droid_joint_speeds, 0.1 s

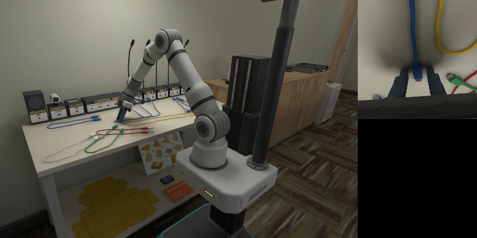R joints 85 36 99 37 42 -100, 196 -575 815, 41 -10 -91, 22 97 -1, 32. Torso joints 385. Base. Camera 662 507 1301, -60 -70 -38, -77 63 3

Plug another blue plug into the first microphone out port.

[0.00, 0.01, 0.00, 0.01, 0.00, -0.01, 1.00, 0.000, 0.000, 0.000, 0.00]
